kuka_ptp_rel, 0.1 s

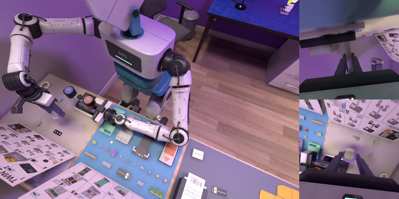R joints 109 32 -104 87 -74 87 34, 508 -162 145, 1 0 -100, 32 -95 0, 57. L joints 47 34 -83 109 -33 7 -97, 382 -140 85, 15 -98 -8, 99 15 0, 20. Torso joints 304. Base. Camera 495 387 826, -41 -27 -87, -58 81 2

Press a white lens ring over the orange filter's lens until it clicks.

R: PTP_REL {A1 1.71, A2 -0.18, A3 1.12, A4 1.81, A5 1.43, A6 1.40, A7 2.25}
R: GRIP(46.3)
L: GRIP(14.6)
